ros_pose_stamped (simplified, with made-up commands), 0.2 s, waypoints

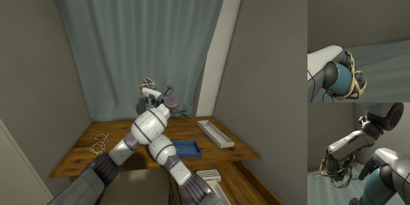R 884 25 517, 66 25 71, -39 -70 60, 32, tips 21 22 153, 21 95 154, 9 54 93. L 879 42 633, 90 12 43, 6 -99 16, 0, tips 17 -53 153, 29 -60 154, 6 -62 155. Base. Head 0 23. Camera 179 -1 770, 92 0 -39, 0 -100 0
right_pose: {position: {x: 0.8837, y: 0.0252, z: 0.5170}, orientation: {x: 0.292, y: 0.242, z: 0.875, w: 0.301}}
right_gripper: {position: 0.0324}
right_thumb: {thumb_x: 0.0213, thumb_y: 0.0217, thumb_z: 0.1531}
right_index: {index_x: 0.0213, index_y: 0.0948, index_z: 0.1544}
right_middle: {middle_x: 0.0088, middle_y: 0.0542, middle_z: 0.0929}
left_pose: {position: {x: 0.8795, y: 0.0416, z: 0.6327}, orientation: {x: 0.529, y: 0.082, z: 0.844, w: 0.018}}
left_gripper: {position: 0.0000}
left_thumb: {thumb_x: 0.0169, thumb_y: -0.0535, thumb_z: 0.1534}
left_index: {index_x: 0.0294, index_y: -0.0603, index_z: 0.1541}
left_middle: {middle_x: 0.0062, middle_y: -0.0623, middle_z: 0.1547}
base: {forward: 0.0000, left: 0.0000, turn_left: 0.000}
head: {pan: -0.001, tilt: 0.399}

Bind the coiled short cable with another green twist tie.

right_pose: {position: {x: 0.8949, y: 0.0273, z: 0.5057}, orientation: {x: 0.298, y: 0.245, z: 0.874, w: 0.295}}
right_gripper: {position: 0.0323}
right_thumb: {thumb_x: 0.0213, thumb_y: 0.0213, thumb_z: 0.1531}
right_index: {index_x: 0.0209, index_y: 0.0955, index_z: 0.1539}
right_middle: {middle_x: 0.0088, middle_y: 0.0540, middle_z: 0.0929}
left_pose: {position: {x: 0.8846, y: 0.0387, z: 0.6347}, orientation: {x: 0.534, y: 0.015, z: 0.843, w: 0.058}}
left_gripper: {position: 0.0001}
left_thumb: {thumb_x: 0.0232, thumb_y: -0.0699, thumb_z: 0.1481}
left_index: {index_x: 0.0287, index_y: -0.0507, index_z: 0.1503}
left_middle: {middle_x: 0.0066, middle_y: -0.0571, middle_z: 0.1521}
base: {forward: 0.0000, left: 0.0001, turn_left: 0.000}
